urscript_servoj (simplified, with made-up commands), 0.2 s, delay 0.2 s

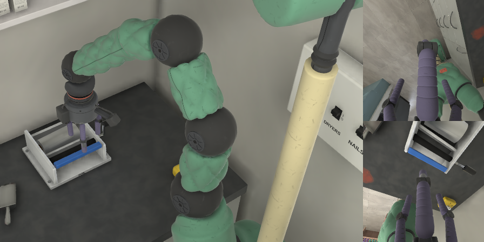R joints 74 -21 26 110 -8 46 -41, 119 -556 190, 0 0 -100, -48 -88 0, 68. L joints -31 24 10 82 -18 76 37, 495 -13 337, 0 0 -100, 0 -100 0, 102. Torso joints 278. Camera 565 419 1334, -44 -55 -71, -82 57 6
right: servoj([1.2951, -0.3607, 0.4546, 1.9113, -0.1318, 0.8000, -0.7243])
right: rq_move(85)
left: servoj([-0.5363, 0.4120, 0.1750, 1.4323, -0.3099, 1.3195, 0.6443])
left: rq_move(0)
set_torso([0.278])

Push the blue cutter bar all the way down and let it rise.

right: servoj([1.2919, -0.3640, 0.4535, 1.9134, -0.1342, 0.8034, -0.7197])
right: rq_move(1)
